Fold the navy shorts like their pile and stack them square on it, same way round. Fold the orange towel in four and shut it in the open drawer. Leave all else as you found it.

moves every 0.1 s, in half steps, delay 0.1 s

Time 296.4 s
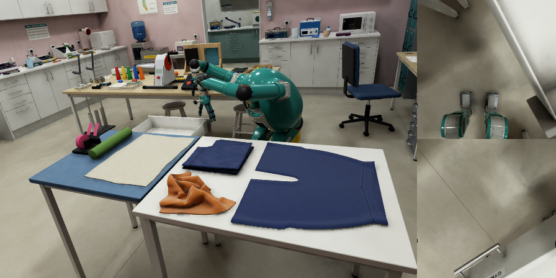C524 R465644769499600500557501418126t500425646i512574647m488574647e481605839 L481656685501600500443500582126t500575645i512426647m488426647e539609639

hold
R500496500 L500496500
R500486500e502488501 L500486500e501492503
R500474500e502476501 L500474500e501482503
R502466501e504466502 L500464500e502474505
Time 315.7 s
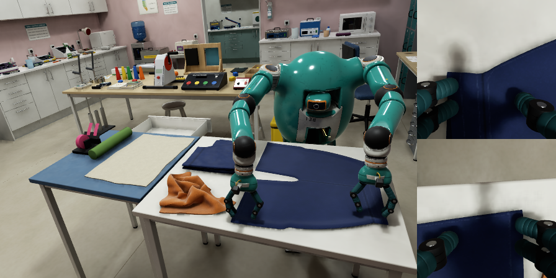C524 R515657443490598485407496537052t500465645i512534646m488534646e530590525 L617657435496598479407504537052t500535645i512466647m488466647e659590509

hold
hold
R500500500
R500504500 L500504500
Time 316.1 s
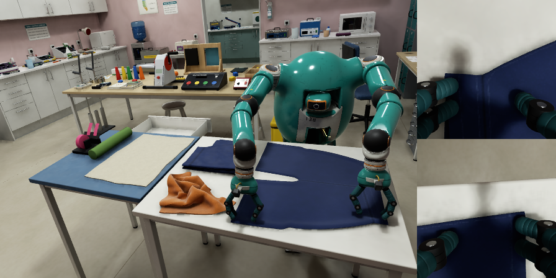C524 R515658443490598485407496537052t500465645i512534646m488534646e531591525 L617658435497598479407505537052t500535645i512466647m488466647e659590510

R500506500 L498506499
R500506500 L498506499
R498506499 L501504498
R499508497 L501506498
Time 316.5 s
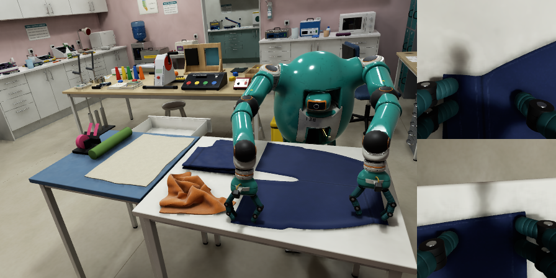C524 R514660443490598485407496537052t500465645i512534646m488534646e531591525 L617660435497598479407505537052t500535645i512466647m488466647e657591510

R501508498 L498508499
R500506500 L498508499
R498506499 L501506498
R498506499m500500501 L499506497
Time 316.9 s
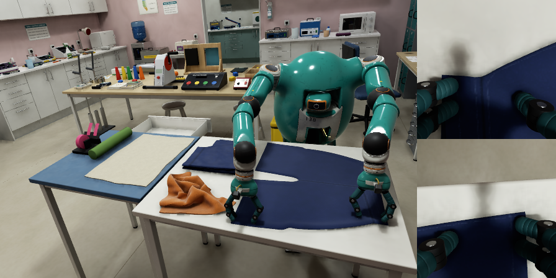C524 R514660443490598485407496537053t500464645i512534646m488534646e533592524 L617661434496598479407505537052t500535645i512466647m488466647e655592511

R501506498 L499508497
R501508498t500508499i500495500m500495500 L498508499t500494499i500505499m500505499
R503508497t500516496i500488498m500488498 L497508501t500487497i500510498m500510498
Rt500528491i500479495m500479495 L497508501t500476493i500518496m500519496
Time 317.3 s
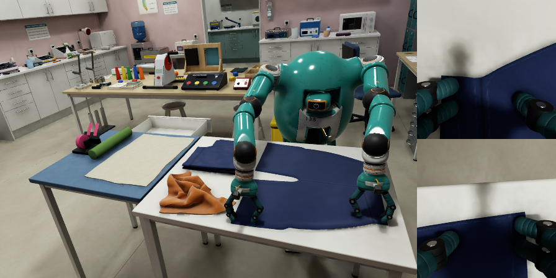C524 R515661443490598486407496537043t500471644i512530646m488531646e534592524 L616662435497598479407505537046t500532645i512470646m488468646e652592512

R503506497t500531488i500474492m500473493 L497508501t500468488i500525493m500526493
R505504498t500521493i500481495m500481496 L496506500t500475491m500522495
R505502498t500481507i500512504m500512505 Lt500488497i500512498m500513498
R501502498m500523507 Lt500500504i500503502m500504502
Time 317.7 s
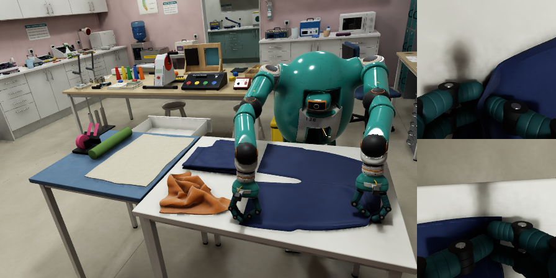C524 R516661442490598485407496537000t500495637i512510641m488510641e534592524 L616662435497598479407505537000t500506637i512490641m488488642e651593513

R500500500m500523506 L500502500t500503504i500500502m500502501
Rm500520504 Lt500501503i500502501m500503501
Rt500495501m500516503 L501504498t500498501i500503500m500505500
Rt500496501m500515503 Li500504500
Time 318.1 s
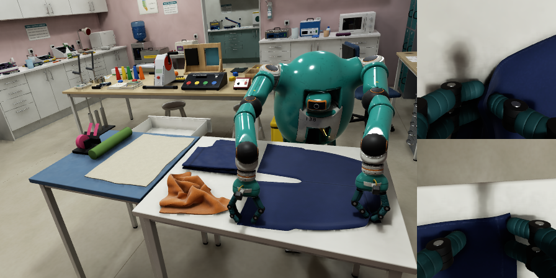C524 R516661442490598485407496537038t500471645i512527646m488526645e534592524 L616662435497598479407505537002t500509641i512491644m488489644e651592513

Lt500495499i500504499m500506499
Rm500512503 Lt500498500i500502500m500504500
Rt500504500i500496500m500501501 Lt500493498i500505499m500507499
R497508501t500505500m500497501 L498506499t500483491i500513494m500515494
R498508499i500496500m500496500 L496506500t500475485i500520490m500522489
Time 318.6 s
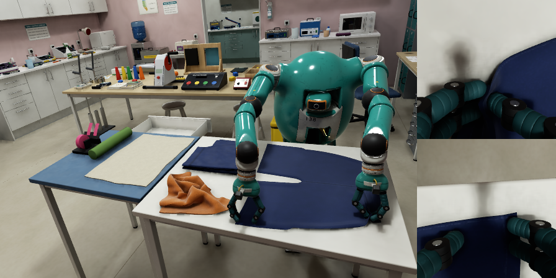C524 R516660442490598485407496537037t500472646i512525646m488528646e534592524 L616662435497598479407505537000t500507642i512493644m488491645e651592513

R501508498t500505500i500496500m500495500 L496506500t500476485i500520490m500522489
R505508498t500505500i500496500m500496500 L496506500i500520490
R505506498t500505500i500496500m500496500 L495506502t500477485
R503506497t500505500i500496501m500496501 L495506502
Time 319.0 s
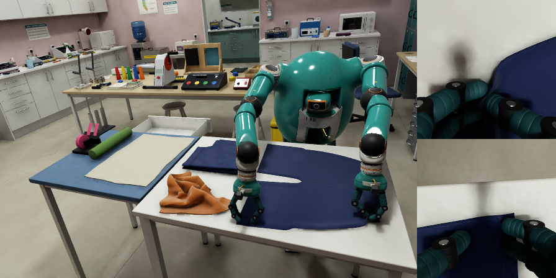C524 R517660442490598485407496537028t500478646i512521646m488524646e534592524 L615662435497598479407505536000t500506642i512493644m488492644e650592513

R503508497t500505500i500496501 L495506502
R506508496t500505500i500495500m500496501 L495506502
R506508496t500505500i500494500m500496501 L495506502
R506508496t500505500i500494499m500495500 L493508501
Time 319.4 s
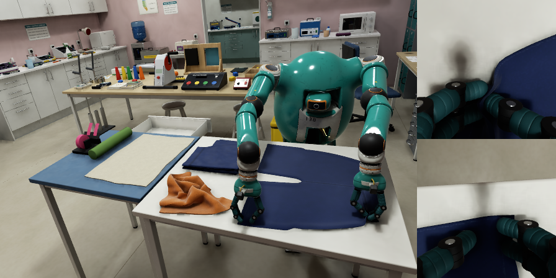C524 R518660442490598485407496537018t500483646i512516647m488520646e536592523 L614662436497598479407505536000t500506642i512493644m488492644e650592513

R505508498t500505500i500494500m500495500
R505508498t500505500i500495500m500495500
R503508497t500505500i500495500 L497506501
R503508497t500506500i500494500m500496501
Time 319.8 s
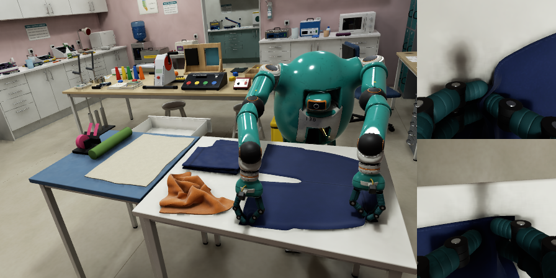C524 R519660441490598485407496537009t500488646i512511647m488517646e537592523 L614662436497598479407505537000t500506642i512493644m488492644e649592514

R503508499t500506499i500494499m500495500
Rt500506500i500494500m500499500
Rt500507499i500494499m500500499
Rt500502500i500494500
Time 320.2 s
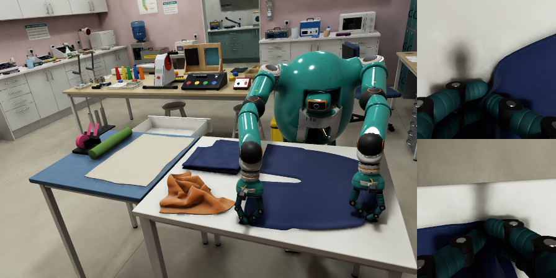C524 R519660441490598485407496537003t500491647i512505647m488516647e537592523 L614662436497598479407505537000t500506642i512493644m488492644e649592514

Rt500511495i500493497m500492498
Rt500522487i500485491m500481493 L500508500
Rt500532478i500478485m500472488
Rt500529478i500478485m500474488
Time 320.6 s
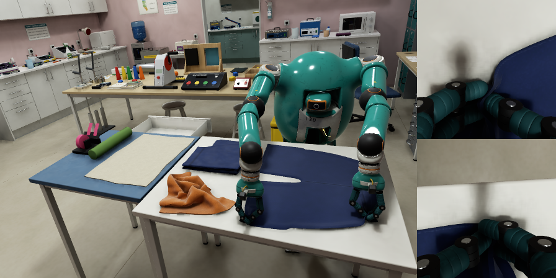C524 R519661441490598485407496537000t500498644i512500645m488511645e537592523 L614662436497598479407505537000t500506642i512493644m488493644e649592514

Rt500527480m500477489
Ri500480487
R498504499i500480488 L500506500
R499498502 L500502500e524500489
R499492502 L499496502e543496482
R498486504498500499500 L501490503499500502500e548492479
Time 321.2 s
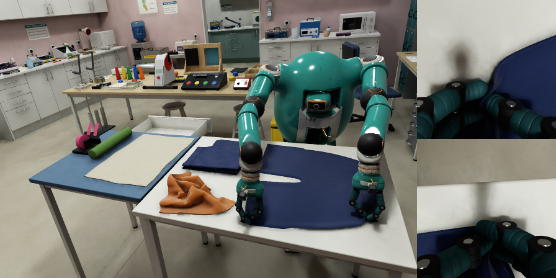C524 R519660441490598485407496537000t500499643i512498644m488511645e534592523 L614662436497598479407505537000t500506642i512493644m488493644e654592511

R502478505496500498500 L503482503500500504500e547488483
R501476507496500498500 L504478506500500504500m500520490e541486485
R501476507496500498500 L504478506e537486490
R502476505496500498500 L504478506498500504500e533486490
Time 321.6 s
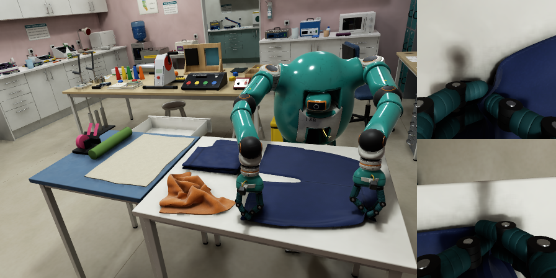C524 R520655442491598483407498537000t500499643i512498644m488511645e526588527 L614657437494597478407503537000t500506642i512493644m488493644e663589508

R502476505 L504478506500500504500e532488492
R502476505498500499500 L505478504
R503484508498498499500 L504486506501500503500
R500482504 L501482503
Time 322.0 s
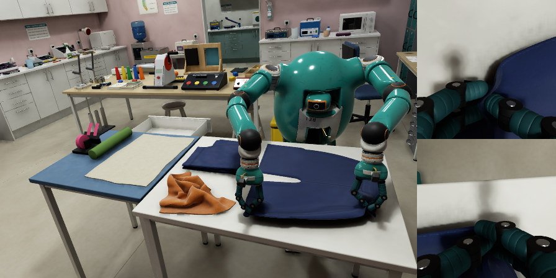C524 R520650443491598481407499537000t500499643i512497644m488511645e521586530 L615653438492597478407501537000t500506642i512493644m488493644e669586507

R499490502498500499500 L501490503499500502500
R500496500
R500500500
hold
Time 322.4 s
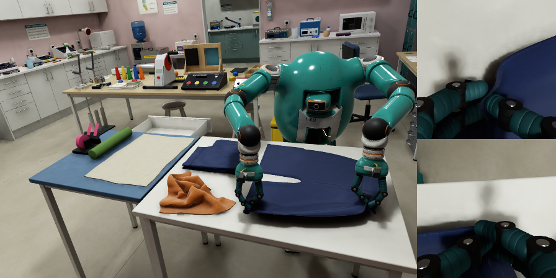C524 R520648444492598479407500536000t500499643i512497644m488511645e520585530 L615651438491597477407500536000t500506642i512493644m488493644e670586506

L500500500
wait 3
R499500502
R502490505499500502500 L501496503
R503478508497498501500 L500492504499498502500
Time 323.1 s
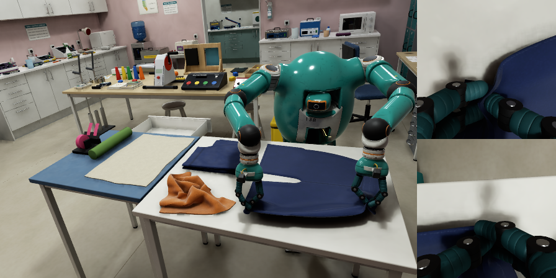C524 R520647444491597479407499536000t500499643i512497644m488511645e519584531 L615650438491597478407500537000t500506642i512493644m488493644e671585506

R505464513495498502500 L501486507497498501500
R510458517495498502500 L502484510497498501500
R510452522495498502500 L502482510497496503500
R511450524495496502500 L502484512497496503500
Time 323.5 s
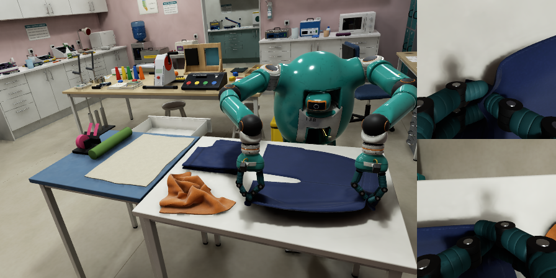C524 R522638448490596475406500535000t500499643i512497644m488511645e513579536 L615647440490596475406499534000t500506642i512493644m488493644e675583506

R512452527497496503500 L503484512497496503500
R511454529497498503500 L503484512497496503500
R512454532497498503500 L503486512497498503500i500520489
R513456536497496503500 L505488513497498503500
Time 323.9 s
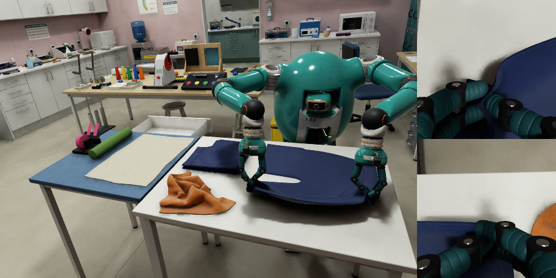C524 R524628454488595471405498533000t500499643i512497644m488511645e507574542 L616644443489595472405499532000t500506642i512493644m488493644e681581505

R513460536497496503500 L505490513497498503500
R514464534497498501500 L504492511497498503500
R512472527497498501500 L503494508497498501500
R507482518 L503496508
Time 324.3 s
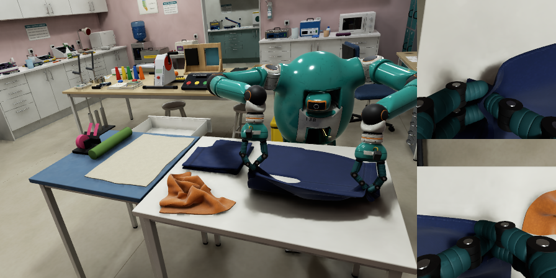C524 R527620461488594468405498531000t500499643i512497644m488511645e502569548 L616642445488594469405498531000t500506642i512493644m488493644e685580505

R504492511 L500498504500498500500
L500498500
R500500500
hold
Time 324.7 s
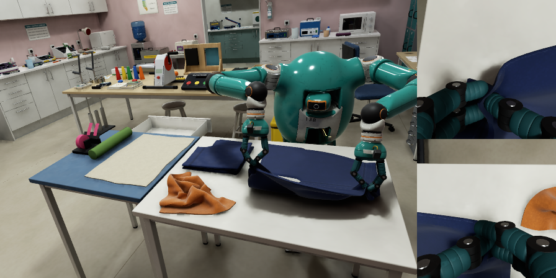C524 R528619462488594468405498530000t500499643i512497644m488511645e502569548 L617641446488594469405498530000t500506642i512493644m488493644e686580505

hold
hold
B495503498
B486508496
B475514493
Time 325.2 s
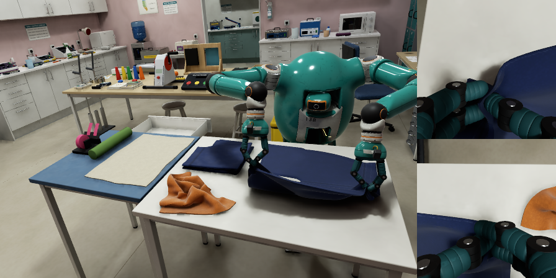C524 R528620463488594468405498531000t500499643i512497644m488511645e503569551 L616642446488594469405498530000t500506642i512493644m488493644e687580507

B465519490
B458523487
B452527485
B447529484
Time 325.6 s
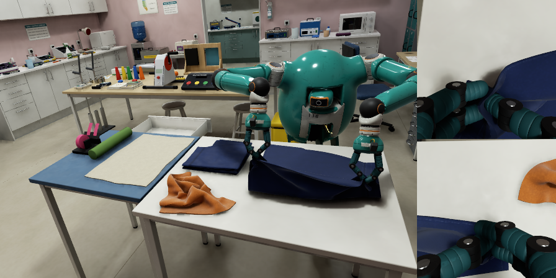C524 R533619479487594468406498533000t500499643i512497644m488511645e510569566 L621641460487594469406498533000t500506642i512493644m488493644e692579517

B444531483
B444531482
B445531483
B449529484
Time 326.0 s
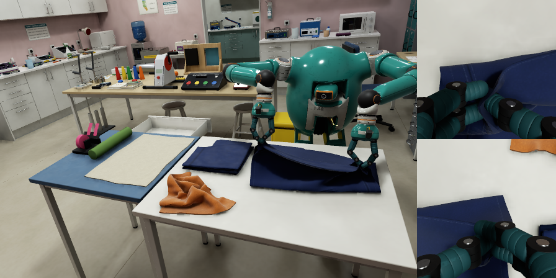C524 R543619511485594469408498539000t500499643i512497644m488511645e527569602 L630641486485594470408498538000t500506642i512493644m488493644e706579541

B453526486
B459523487
B467518490
B476513493
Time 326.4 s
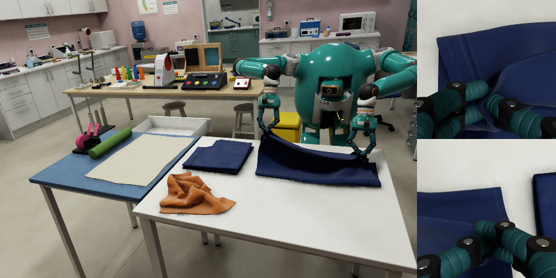C524 R553619533483594470410498543000t500499643i512497644m488511645e539569623 L638641505484594470409498542000t500506642i512493644m488493644e716580556

B486508496
hold
hold
hold
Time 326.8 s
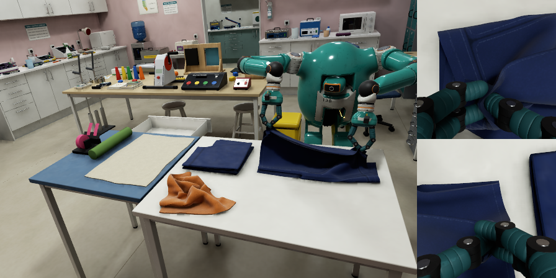C524 R555619539483594470410498544000t500499643i512497644m488511645e542569627 L641641509484594471410498543000t500506642i512493644m488493644e718580558

hold
hold
hold
hold
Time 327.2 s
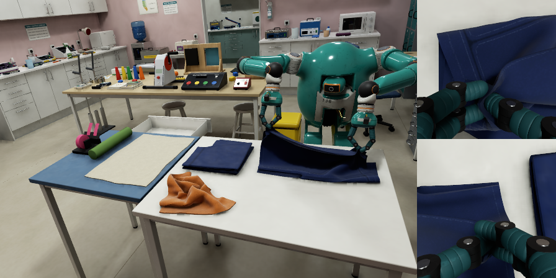C524 R555619538483594470410498544000t500499643i512497644m488511645e542569627 L641641509484594471410498543000t500506642i512493644m488493644e717579558

hold
hold
hold
R503502508495498502500 L502500501495498502500
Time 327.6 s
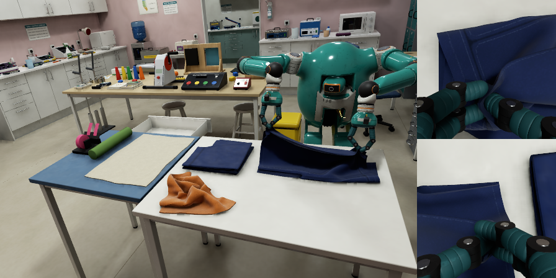C524 R555619538483594470410498544000t500499643i512497644m488511645e542569627 L640641509484594471410498543000t500506642i512493644m488493644e718580558

R507506518488494503500 L501502503488498503500
R513510530482490505500 L502504505482496505500
R516514538478486506500 L504504506479496508500
R517520542473484506500 L506508507476494511500
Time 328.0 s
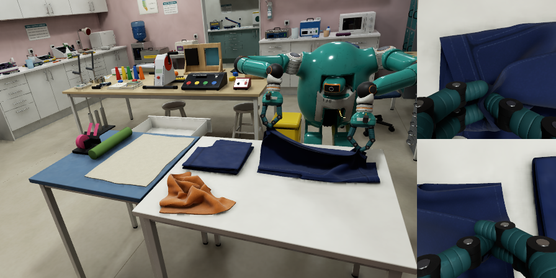C524 R557621544483589457407500537000t500499643i512497644m488511645e537569637 L641642510481589459409499541000t500506642i512493644m488493644e722580558

R518524543473484508500 L503510508474494510500
R518526543473484508500 L503510508472494510500
R517528542471484507500 L504510506471494511500
R517530542471484507500 L506512507471494511500
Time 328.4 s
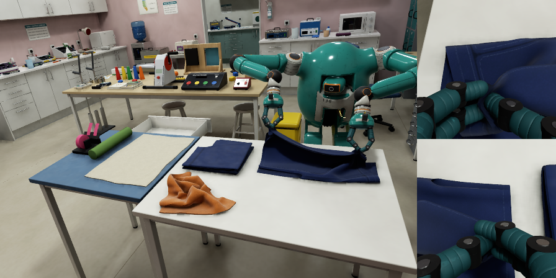C524 R561627553484576437403501525000t500499643i512497644m488511645e533568653 L642644511476577440407500537000t500506642i512493644m488493644e728582558

R517532542473484508500 L505512509472494510500
R516534539473484506500 L505514509474494510500
R515536537474484504500 L503514508474496509500
R518528525481488503500e498520525 L502510505482498505500
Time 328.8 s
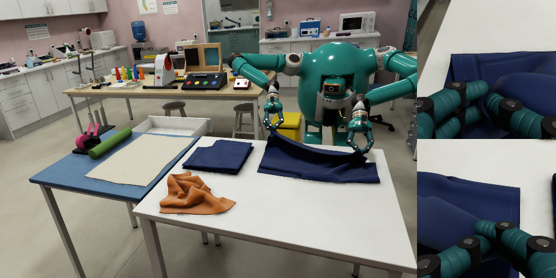C524 R565634561490561421401501513000t500499643i512497644m488511644e531569664 L642646512474561425406500533000t500506642i512494644m488493644e730589558

R514518513490492502500e494534519 L500506504489498504500e497512501
R506512507493496501500e493542521 L502504501492498503500
R500506509493498501500e494542528 L500498500492498503500
R511516509494496499500e497564527 L503512503496498500500e496508500
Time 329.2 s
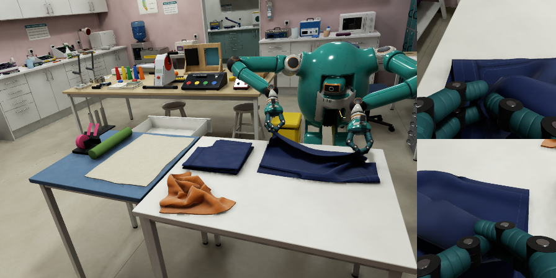C524 R567637564493555417400501509000t500499643i512497644m488511644e530577669 L643647513474555421405500532000t500506642i512494644m488493644e729591558

R515512506494494499500e500578530 L501506503493500501500e496498500
R500506509493498501500e505580544 L500498500492500503500e496494500
R493514517491500500500e514604558 L499510508495500502500e481480498
R496520520487498501500e535642574 L498510510489498504500e451432496
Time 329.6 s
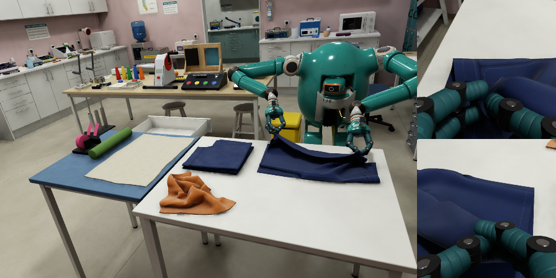C524 R569639566495551414400501506000t500499643i512497644m488511644e531596678 L643648514473551418405500531000t500506642i512494644m488493644e728589558

R499526522484496502500e559658580 L498514510487498505500e421406501
R501530522484496502500e576644576 L504514506485496504500e406408511
R506536527481494503500e589626576 L508512501483496504500e396428523
R508542527480494502500e591598572 L508514501482496505500e403458528
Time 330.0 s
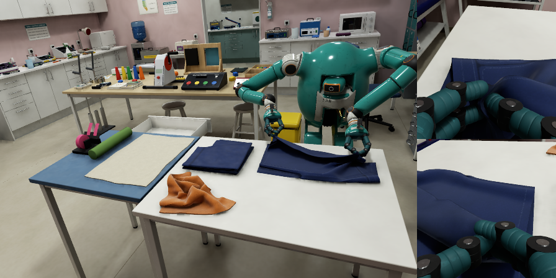C524 R569645570498542409400501503000t500499643i512497644m488511644e542620691 L643650515473541413405500530000t500506642i512494644m488493644e714574559

R506536522481496503500e571560553 L507514505487496505500e426486525
R506524516486496503500e546532535 L503508503489496504500e453498519
R503516508e523514517 Le476504509
L502504501
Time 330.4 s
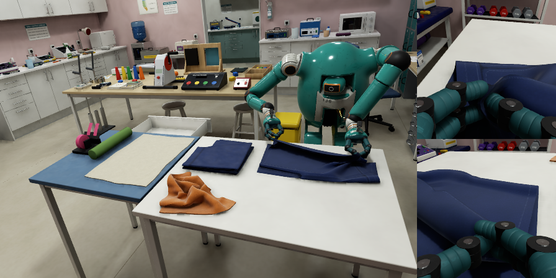C524 R570652575501531405400500499000t500499643i512497644m488511644e558636704 L644653516473531409404500528000t500506642i512494644m488493644e697569564

hold
hold
hold
hold
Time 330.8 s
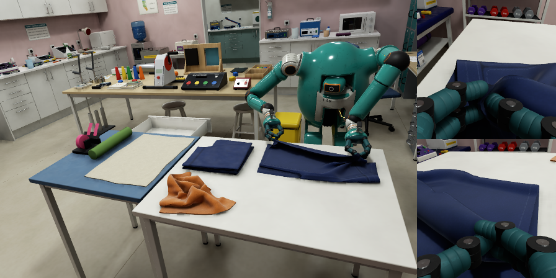C524 R570652575501531405400500499000t500499643i512497644m488511644e558636704 L644653516474531409404500528000t500506642i512494644m488493644e697569564

hold
hold
Lm500520489
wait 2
R498488490494500499500e509514495 L499476493496498500500
R492474479487502501500e521528487 L495450487490498502500
R486462468480504500500e531540479 L492430479488496503500
R483452458475504502500e536548468 L488416473485496504500
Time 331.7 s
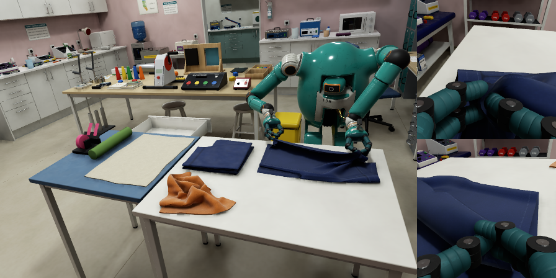C524 R569648571500525403400500500000t500499643i512497644m488511644e561641701 L643646514474527407404500527000t500506642i512494644m488493644e697564565

R482450455472504503500e540550458 L488416468481494503500
R481446453471504503500e540548452 L487418464479494504500
R479448452469504502500e538544447 L484426461481494505500
R480452454469506502500e535538445 L484438461481494505500
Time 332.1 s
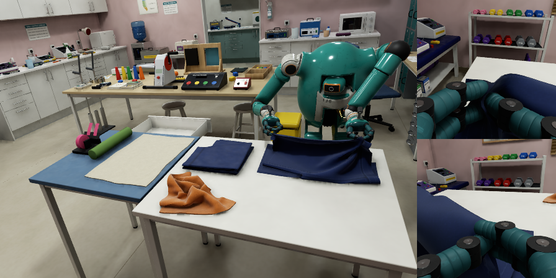C524 R566636561497504400400499503000t500499643i512497644m488511644e570651691 L641627506478513403403501523000t500506642i512494644m488493644e696557567

R480454454469506502500e528530445 L484450461479494504500
R482456455469504502500e521522442 L483456458478494506500
R482460457469504502500 L483468458481494505500
R482462457469506502500 L484476456481494505500
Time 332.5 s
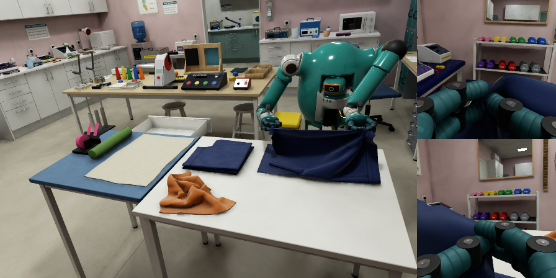C524 R562625551494480402400499506000t500499643i512497644m488511644e573656679 L637616497482497402402501518000t500506642i512494644m488493644e692560567

R483464458469506502500 L482484455481494505500
R484468461471506503500e482490446 L482490455481494505500
R483470460473504501500e477486447 L480498454483496504500
R482472462478504501500e482486446 L480506454488498502500e474556509
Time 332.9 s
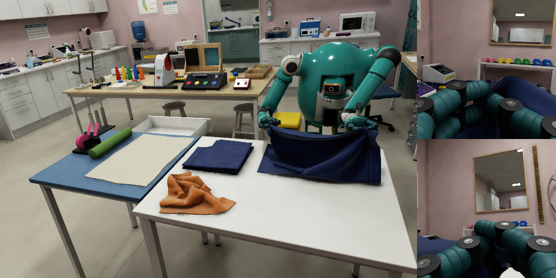C524 R558617541491458410401500510000t500499643i512497644m488511644e570654666 L633612487487482402401500513000t500506642i512494644m488493644e687571568

R486476466485502500500e485486454 L482522455e476562511
R489478471491500500500e488486462 L482532455e479570513
R492484479493500501500 L487536464500500500500
R494490484 L490530474
